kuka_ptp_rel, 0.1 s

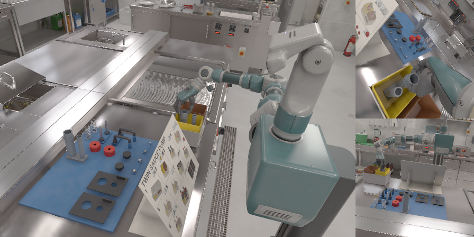R joints 122 102 -128 84 114 -60 -54, 397 -546 171, -3 3 -100, 88 47 -1, 30, tips 15 24 124, 24 69 125, 6 70 125, -10 43 56, -22 42 51. Torso joints 851. Base. Camera 215 557 892, 16 -81 -57, -97 -24 8

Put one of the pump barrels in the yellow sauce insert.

PTP_REL {A1 -0.09, A2 -0.39, A3 -0.85, A4 -0.40, A5 0.63, A6 0.77, A7 -0.53}
GRIP(15.5)
